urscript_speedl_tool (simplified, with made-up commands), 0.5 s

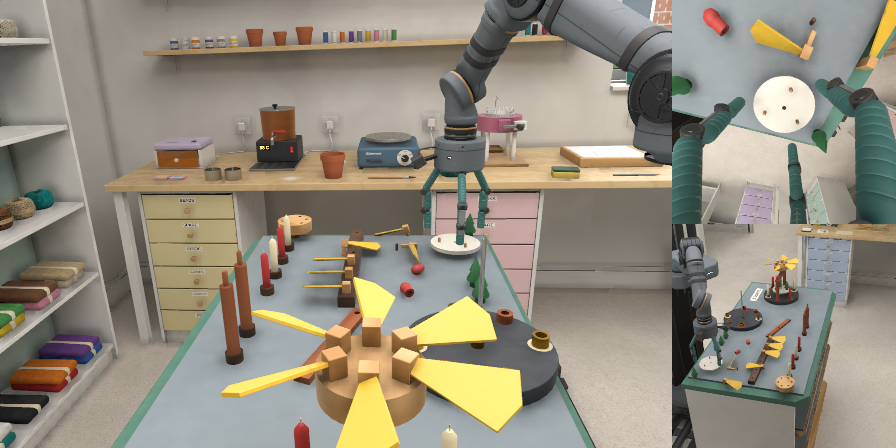R 242 379 1008, 0 100 -1, -81 0 58, 116. Base. Camera 1256, -1 33 94, 100 4 0

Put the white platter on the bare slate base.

speedl(in_tool([0.000, 0.000, 0.037, 0.00, 0.00, 0.02]), a=5)
rq_move(24)
set_base([0.000, 0.000, 0.000])
